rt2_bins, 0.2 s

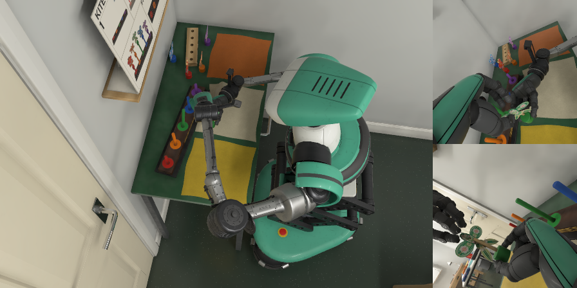R 438 -71 889, -15 98 13, 98 17 -9, 13, tips 15 27 124, 15 65 126, 7 44 67, -10 41 60, -21 41 54. L 440 -59 989, -5 -7 -100, -38 92 -5, 21, tips 15 -29 124, 24 -65 125, 6 -64 125, -10 -41 66, -22 -39 59. Base. Camera 278 706 2293, 8 -44 -89, -99 -14 -2

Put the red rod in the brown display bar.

0 128 128 128 128 128 128 255 128 128 128 128 128 128 128 128 128 128 128 128 128 128 128 128 127 122 128 128 128 209 128 128 128 128 129 128 128 129 128 128 128 128 128 128 128 128 128 128
